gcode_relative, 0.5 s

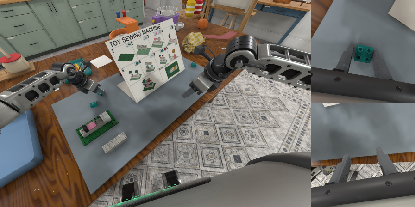R 394 -227 153, 35 24 -90, 57 -82 0, 54. L 615 176 27, 30 -27 -91, -66 -75 0, 39. Base. Head -14 52. Camera 113 -18 483, 60 -15 -79, -24 -97 0

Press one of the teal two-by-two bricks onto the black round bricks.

T2 G91 G1 X-1.9 Y0.2 Z12.6 A0.0 B0.0 C0.0 S0.0
